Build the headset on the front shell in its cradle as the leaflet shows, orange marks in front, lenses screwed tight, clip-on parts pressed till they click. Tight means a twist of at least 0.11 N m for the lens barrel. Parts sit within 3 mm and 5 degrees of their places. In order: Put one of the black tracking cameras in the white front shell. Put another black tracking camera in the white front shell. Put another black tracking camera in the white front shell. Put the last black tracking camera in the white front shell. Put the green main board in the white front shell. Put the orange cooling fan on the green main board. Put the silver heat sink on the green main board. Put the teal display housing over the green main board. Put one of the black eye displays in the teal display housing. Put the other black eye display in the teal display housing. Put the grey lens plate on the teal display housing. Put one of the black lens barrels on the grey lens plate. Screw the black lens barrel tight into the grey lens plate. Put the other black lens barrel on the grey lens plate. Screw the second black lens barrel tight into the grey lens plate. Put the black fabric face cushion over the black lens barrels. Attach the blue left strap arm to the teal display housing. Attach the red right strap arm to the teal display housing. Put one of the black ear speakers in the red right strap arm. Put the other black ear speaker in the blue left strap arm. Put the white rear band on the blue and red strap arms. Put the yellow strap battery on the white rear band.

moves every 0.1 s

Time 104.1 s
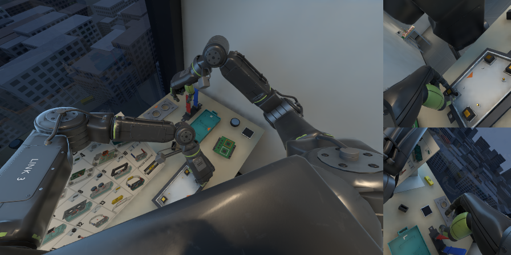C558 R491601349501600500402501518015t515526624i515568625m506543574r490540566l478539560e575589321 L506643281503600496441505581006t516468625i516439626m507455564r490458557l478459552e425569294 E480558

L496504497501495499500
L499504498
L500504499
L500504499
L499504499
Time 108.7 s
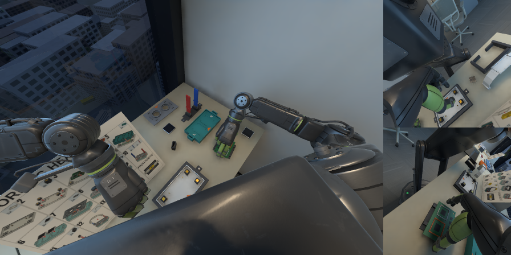C558 R540648320500600499448499415096t515488623i524604625m506606625r490540566l479539560e605590296 L462602260500600500438500578014t515474624i515433625m506456574r490460566l478461559e379540261 E480558

R500510499
R500503499
Rt500505501i500495500m500495500
hold
R500500499t499509501i500497500m500495500
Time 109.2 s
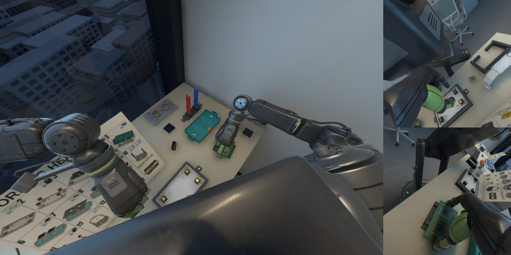C558 R540649321500600500448500415095t515490623i523599626m506601625r490540566l479539560e605591296 L462602260500600500438500578014t515474624i515433625m506456574r490460566l478461559e379540261 E480558

Rt500503501i500505499m500495500
Rm500495500
Rm500499500
Rt500509502i500501500m500498501l500500499
Rt500513502i500498500m500496500r500500497l501500497
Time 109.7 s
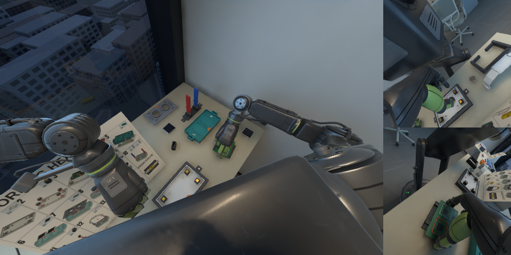C558 R540650321500600500448500415094t515492624i523602626m506600625r490540566l478539559e605591296 L462602260500600500438500578014t515474624i515433625m506456574r490460566l478461559e379540261 E480558

Ri500498501
R499497499t500509502m500493501r500500497l501501497
R498486498i500497501r500500497l501500497
R494474494500501500500t499508501l500500498
R480471481500503500500m500493500r500500497l500500498
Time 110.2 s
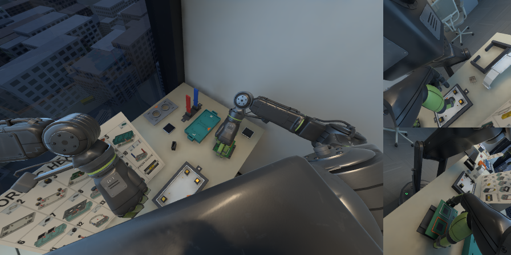C558 R538643319500600500447500415093t515493624i523602626m506600626r490540561l479539555e606589296 L462602260500600500438500578014t515474624i515433625m506456574r490460566l478461559e379540261 E480558

R465474467500504500500
R457483458500504500500r500501497l500501498
R454493456500504500500
R453498456500504501500 L499499499
R454498456500504501500r500501499l500501499
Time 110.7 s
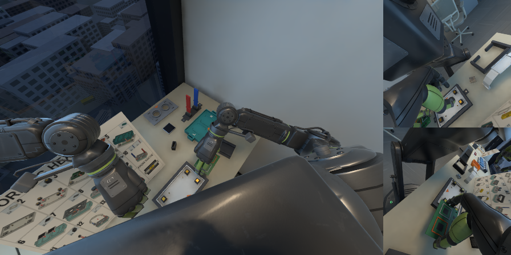C558 R514637296500600500441500419093t515493624i523601626m506600625r490541558l478540552e598598297 L461602260500600500438500578014t515474624i515433625m506456574r490460566l478461559e379540261 E480558

R454499455499504500500e463533496
R454500456499504500500e458533493
R458502459500504500500r499501499e460529490
R464504464500503501500
R476509476500502501500
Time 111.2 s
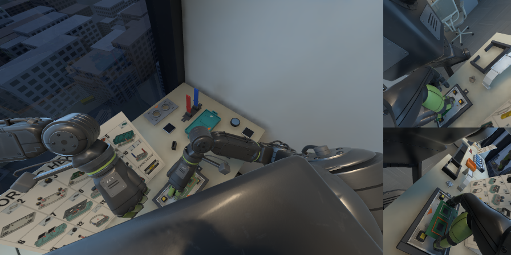C558 R492639275500600500436500423093t515493624i523601626m506600625r490542557l478541552e577614293 L462602260500600500438500578014t515474624i515433625m506456574r490460566l478461559e380540261 E480558

R488512488
R497509495
R500504498
R501501499
hold
hold
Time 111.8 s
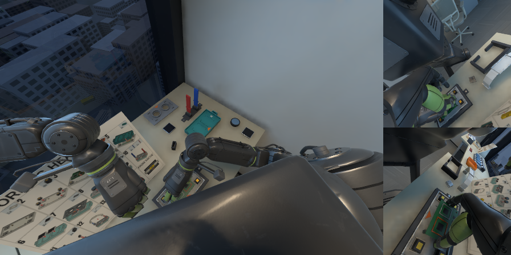C558 R490642273500600500435500424093t515493624i523601626m506600625r490542557l478541552e574616291 L462602260500600500438500578014t515474624i515433625m506456574r490460566l478461559e379540261 E480558

hold
R501503498500501500500
R502507498
R502508498
R501508499
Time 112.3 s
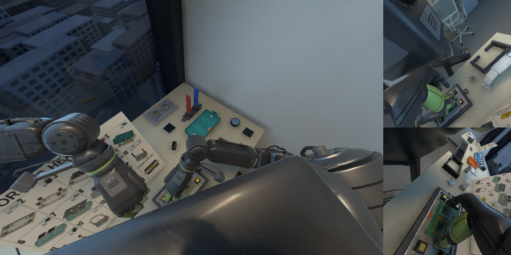C558 R490645273500600500435500424093t515493624i523601626m506600625r490542557l478541552e575616290 L462602260500600500438500578014t515474624i515433625m506456574r490460566l478461559e379540261 E480558

R500506499
R500503499
R500502499
R501502499
R501501499
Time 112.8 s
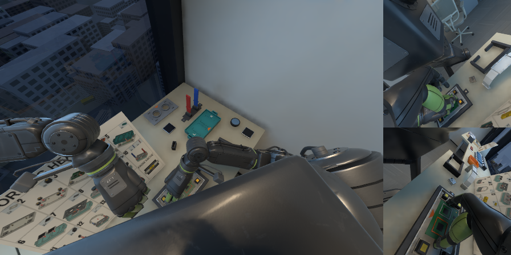C558 R490648273500600500435500424093t515493624i523601626m506600625r490542557l478541552e576617289 L462602260500600500438500578014t515474624i515433625m506456574r490460566l478461559e379540261 E480558

hold
hold
Rt500504501i500499500m500497500
Rt500501500i500501500m500500501
Rt500498500i500502499m500502500
Rt500496499i500503499m500504500
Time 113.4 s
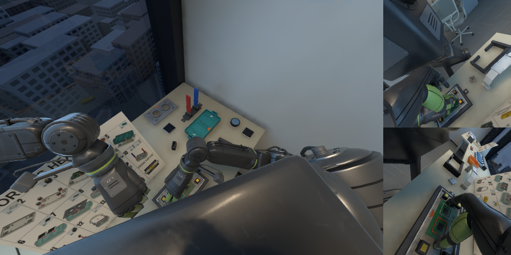C558 R490648273500600500435499424095t515492624i523602625m506601626r490542557l478541552e576617289 L462602260500600500438500578014t515474624i515433625m506456574r490460566l478461559e379540261 E480558

Rt500494499m500505500r500499502l500500502
Rt500496499m500504500r500499504l501498503
Rt500499500i500501500l501498505
Ri500501500r500499506
Rl500500504
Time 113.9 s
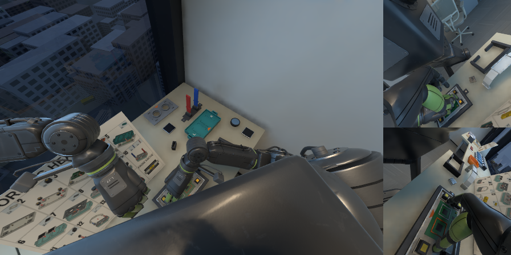C558 R490648273500600500435500424096t515487623i524606624m506606626r490541562l479539556e576617289 L462602260500600500438500578014t515474624i515433625m506456574r490460566l478461559e379540261 E480558

Rr500500504l500500502
Rr500500502l500500502
R500498500
hold
hold
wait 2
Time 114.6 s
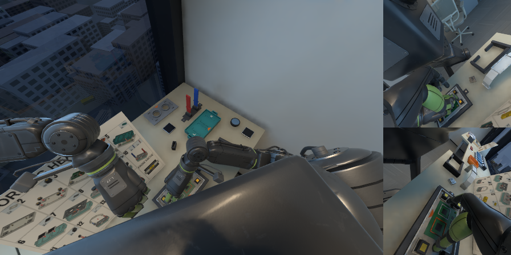C558 R490647273500600500435500424096t515488623i524606624m506606626r490540566l478539559e576617289 L462602260500600500438500578014t515474624i515433625m506456574r490460566l478461559e379540261 E480558

R501490499
R501479499501500500500t500505501i500495501m500494500
R500467499t500512501i500488501m500488500
R500460500t500513501i500487501m500489500
R501467500t500513500i500489500m500489500
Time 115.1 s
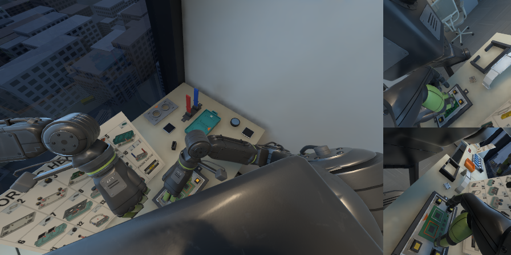C558 R490634273499600501435500424081t515499624i523594626m506596626r490540566l478539559e572616294 L462602260500600500438500578014t515474624i515433625m506456574r490460566l478461559e379540261 E480558

R501479499t500512500i500489500m500488500e489501506
R501489499t500512500i500490500m500488500e493502501
R501495499t500512500i500489500m500488500e497500501
R500498499t500502500i500501500m500499500
Rt501506499i500498499m500498499r500500499l501500499
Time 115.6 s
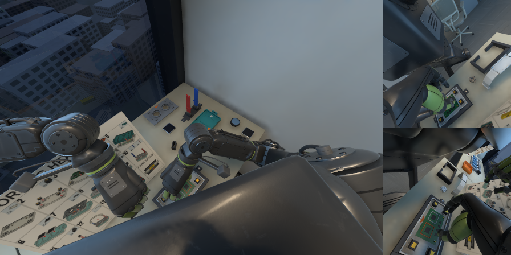C558 R490628273500600501435500424050t515515624i523580626m506580626r490540566l478539559e569616295 L462601260500600500438500578014t515474624i515433625m506456574r490460566l478461559e379540261 E480558

Rt500503500i500495500m500495500r500500501l501500500
Ri500495500m500495500r500500501
Rt500500501i501500500m501500500
Rt500506499i500498499m500498499r500500499l500500499 B500500502
Rt500501500i500499500m500499500r501500500l500500501 B499498508
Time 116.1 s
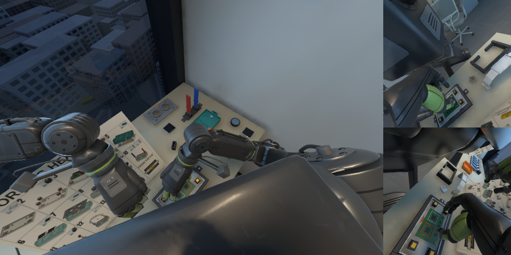C558 R490628273500600501435500424044t515519624i524577625m506577625r490540566l479539559e569616295 L462602260500600500438500578014t515474624i515433625m506456574r490460566l478461559e379540261 E480558

Rt500504499i500496500m500496500r500500499l500500499 B499497517
Rt500498500i500499500m500499500r500500501l500500501 B499496525
Rt500498500 B498495531
Ri500501500m500501500 B497493538
B497492545
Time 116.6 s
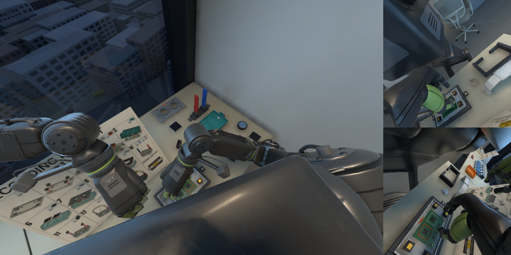C558 R490628273500600501435500424041t515519624i524575625m506575625r490540566l478539560e569616295 L462602260500600500438500578014t515474624i515433625m506456574r490460566l478461559e380540261 E480558

B497490552
B497489558
B496489563
B496488567
B496487571
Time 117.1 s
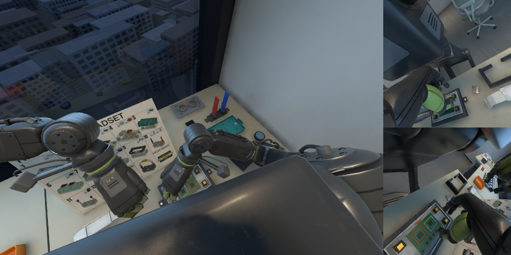C558 R490628273500600501435500424041t515519624i524575625m506575625r490540567l478539560e569616295 L462602260500600500438500578014t515474624i515433625m506456574r490460566l478461559e379540261 E480558

B496487575
B495486578
B495486580
B495485582
B495485583
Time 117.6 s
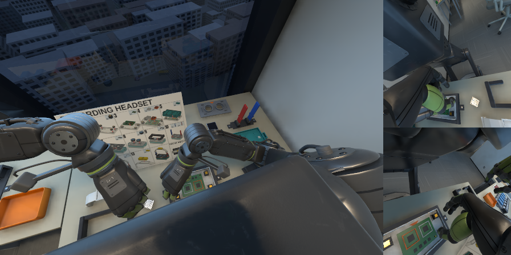C558 R490628273500600501435500424041t515519624i524575625m506575625r490540567l478539560e569616296 L462602260500600500438500578014t515474624i515433625m506456574r490460566l478461559e379540261 E480558

B495485583
B496485582
B496486580
B496486578
B496487575
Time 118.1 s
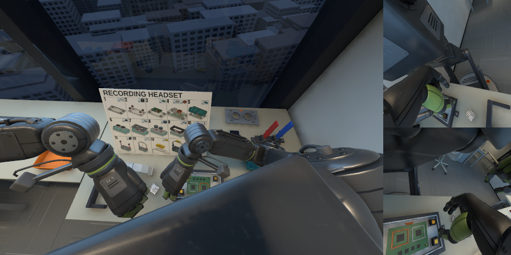C558 R490628273500600501435500424041t515519624i524575625m506575625r490540567l478539560e569616295 L462602260500600500438500578014t515474624i515433625m506456574r490460566l478461559e379540261 E480558

B496487572
B496488567
B496489562
B496490557
B497491552
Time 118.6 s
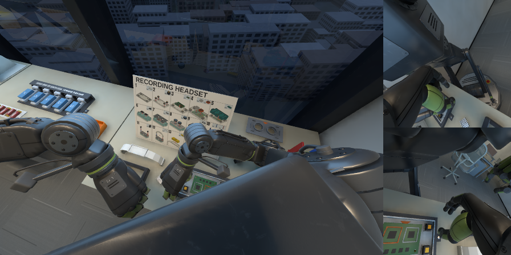C558 R490628273500600501435500424041t515519624i524575625m506575625r490540567l478539560e569616295 L461602260500600500438500578014t515474624i515433625m506456574r490460566l478461559e379540261 E480558

B497492545
B497493538
B498494531
B499496524
B499497516
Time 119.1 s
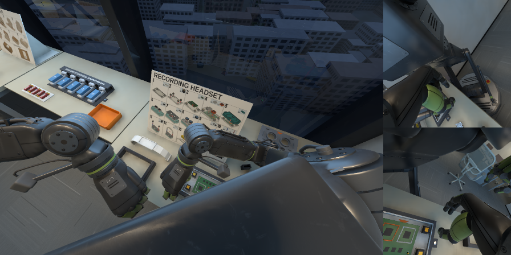C558 R490628273500600501435500424041t515519624i524575625m506575625r490540567l478539560e569616296 L461601260500600500438500578014t515474624i515433625m506456574r490460566l478461559e379540261 E480558

B499499508
hold
hold
hold
hold
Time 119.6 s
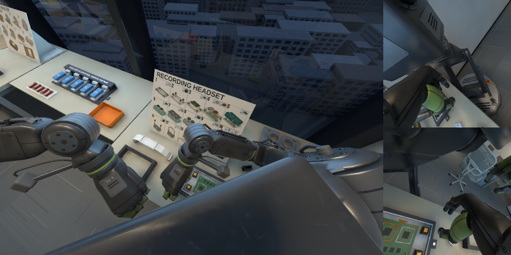C558 R490628273500600501435500424041t515519624i524575625m506575625r490540567l478539560e569616295 L462602260500600500438500578014t515474624i515433625m506456574r490460566l478461559e380540261 E480558

hold
R507491507
R514481516
R521470525
R527463532
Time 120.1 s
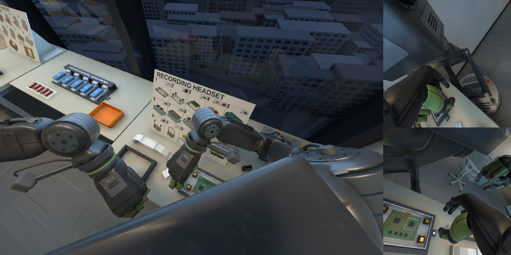C558 R497619281499600501435500424042t515519624i524575625m506575625r490540567l478539560e572611301 L462602260500600500438500578014t515474624i515433625m506456574r490460566l478461559e379540261 E480558

R530460535e526465531
R530459535e527462529
R530459535e526461523
R529459535e528458519
R529459536e525460515
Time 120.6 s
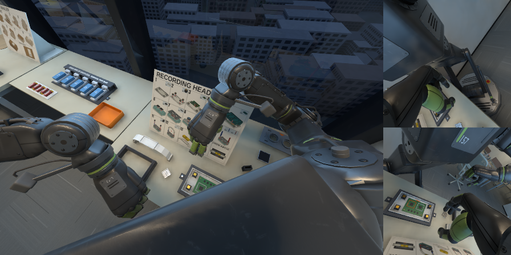C558 R511599299499600501435500424042t515519624i524575625m506575625r490540567l478539560e587591314 L462601260500600500438500578014t515474624i515433625m506456574r490460566l478461559e379540261 E480558

R528460537e523459511
R525464541e519460509
R521467546e513462509
R515474551500503499500e507466510
R509481555500507499500e502470510
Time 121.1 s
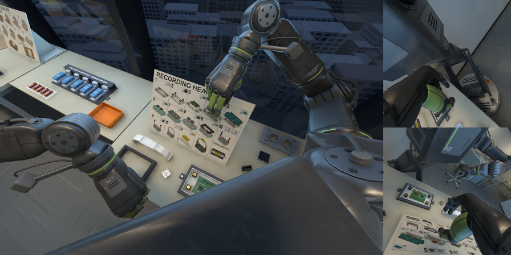C558 R524579326499600500432500426042t515519624i524575625m506575625r490540567l478539560e596570319 L461601260500600500438500578014t515474624i515433625m506456574r490460566l478461559e379540261 E480558

R502488557500512500500e493480511
R497494559501516500500
R494499559501517499500
R493502559501518499500
R492510557501518499500
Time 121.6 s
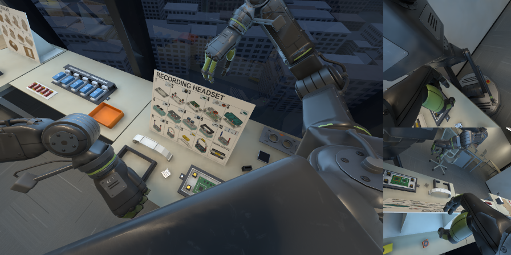C558 R523578359499600499413499450042t515519624i524575625m506575625r490540567l478539560e588564326 L462602259500600500438500578014t515474624i515433625m506456574r490460566l478461559e379540260 E480558

R492522553501518499500
R493537541501518500500
R495550528502518500500
R498558514501518499500
R499561504501518499500
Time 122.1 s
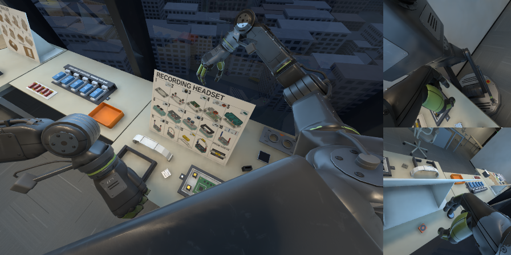C558 R520602376500600499402500481042t515519624i524575625m506575625r490540567l478539560e584571326 L462602259500600500438500578014t515474624i515433625m506456574r490460566l478461559e379540260 E480558

R499562499501518500500
R499561498501517500500
R499556498501516500500
R499549498501514500500
R499537498501510500500
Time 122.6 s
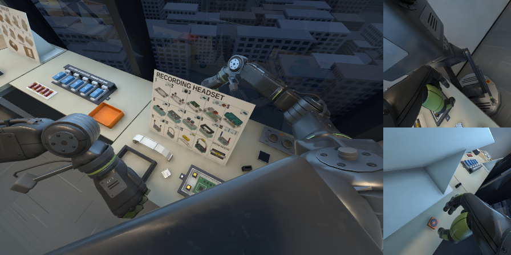C558 R520632376500600500401500511042t515519624i524575625m506575625r490540567l478539560e589584317 L462602259500600500438500578014t515474624i515433625m506456574r490460566l478461559e379540260 E480558

R499525498500506500500
R499513499
R499504498
hold
R500499499
hold
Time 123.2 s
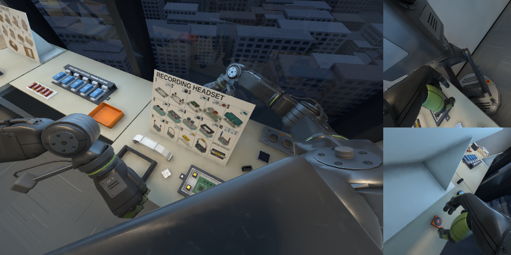C558 R520638376500600500401500514042t515519624i524575625m506575625r490540567l478539560e588587315 L462602259500600500438500578014t515474624i515433625m506456574r490460566l478461559e379540261 E480558

hold
hold
hold
R499498499
hold
R499498498
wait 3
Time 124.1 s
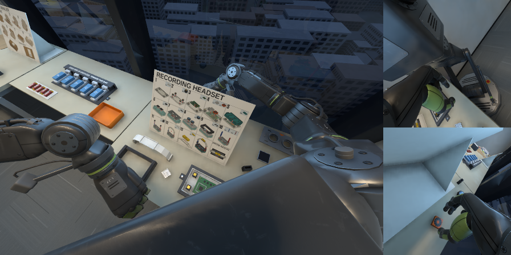C558 R520638376500600500401500514042t515519624i524575625m506575625r490540567l478539560e588587315 L462602259500600500438500578014t515474624i515433625m506456574r490460566l478461559e379540261 E480558

R499506500
R498514501501499500500
R497523500
R498527500500499501500
R499520499
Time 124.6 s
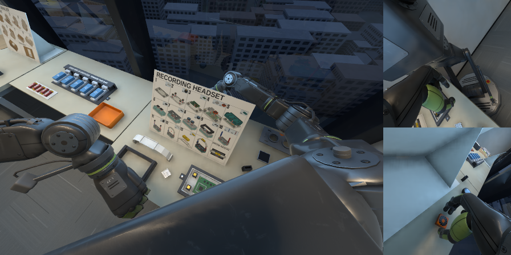C558 R519649377499600500401499512042t515519624i524575625m506575625r490540567l478539560e585591315 L462602259500600500438500578014t515474624i515433625m506456574r490460566l478461559e379540261 E480558

R500509499t500505500i500496500m500496500
R500503499
R500501499i500496500m500495500
R500500499t500503500i500496500m500496500
Rt500503500i500496500m500496500
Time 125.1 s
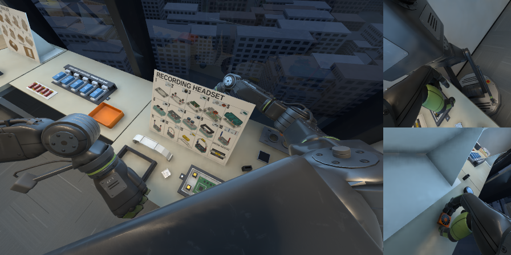C558 R519650377499600500401499512031t515524624i524569625m506569625r490540567l478539560e584592314 L462602259500600500438500578014t515474624i515433625m506456574r490460566l478461559e379540261 E480558

Rt500503500i500496500m500496500
Rt500504500i500496500m500496500
Rt500499500i500498500m500501500
Rt500504499m500499499r500500499l500500499
Rt501508498i499498499m500497499r500500497l501500497
hold
